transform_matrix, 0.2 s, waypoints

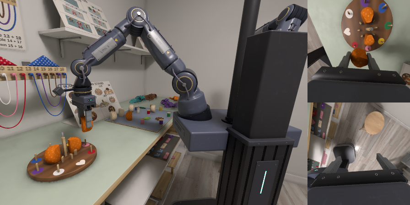R 408 -367 372, 0 0 -100, 0 -100 0, 110. L 8 639 151, 0 0 -100, 70 71 0, 49. Base. Camera -573 421 378, 97 -12 -23, -11 -99 3
right matrix: 1.000 0.000 -0.002 0.408 0.000 -1.000 0.001 -0.367 -0.002 -0.001 -1.000 0.372; gripper: 0.110
left matrix: -0.710 0.704 0.000 0.008 0.704 0.710 0.001 0.639 0.001 0.000 -1.000 0.151; gripper: 0.049
base: 0.000 0.000 0.000

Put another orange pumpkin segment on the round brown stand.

right matrix: 1.000 0.000 -0.001 0.408 0.000 -1.000 0.000 -0.367 -0.001 0.000 -1.000 0.372
left matrix: -0.763 0.646 -0.002 -0.037 0.646 0.763 0.009 0.665 0.007 0.006 -1.000 0.146; gripper: 0.039
